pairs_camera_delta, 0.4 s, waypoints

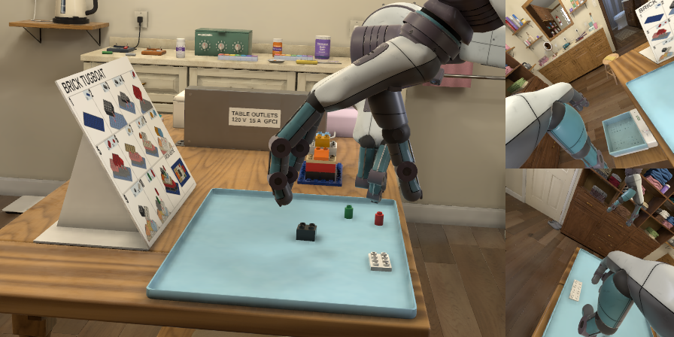R 195 44 1336, -3 97 23, -24 21 -95, 31, tips 23 23 135, 24 93 137, 9 54 93. L 104 19 924, -3 97 23, 100 1 8, 119, tips 22 14 152, 30 -130 154, 6 -130 154. Base. Camera 438, 4 -97 -23

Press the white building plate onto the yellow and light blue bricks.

R: position x=+1 y=+52 z=-36 rotation rx=+0.1 ry=-9.1 rz=-2.1 grip=+1 thumb thumb_x=+0 thumb_y=+0 thumb_z=+0 index index_x=+0 index_y=+0 index_z=+0 middle middle_x=+0 middle_y=+0 middle_z=+0 | L: position x=+0 y=+0 z=+0 rotation rx=+0.1 ry=+0.0 rz=+0.0 | base forward=+0 left=+0 turn_left=+0.0
